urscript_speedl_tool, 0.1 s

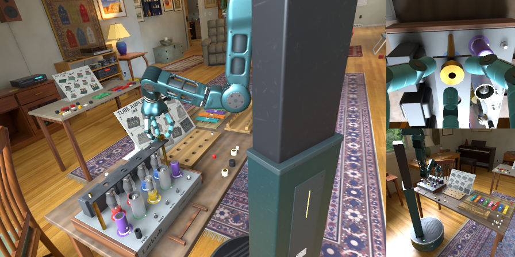R -179 409 787, 1 100 0, 45 -1 -89, 37, tips 0 -27 152, 23 13 152, -23 14 152. Base. Camera 627, -6 45 89, 99 12 0

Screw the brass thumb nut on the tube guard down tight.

speedl(in_tool([0.002, 0.005, -0.002, 0.04, 0.02, -1.80]), a=5)
rq_move(186)
set_thumb([0.000, 0.000, 0.000])
set_index([-0.021, -0.012, 0.001])
set_middle([0.000, 0.000, 0.000])
set_base([0.000, 0.000, 0.00])
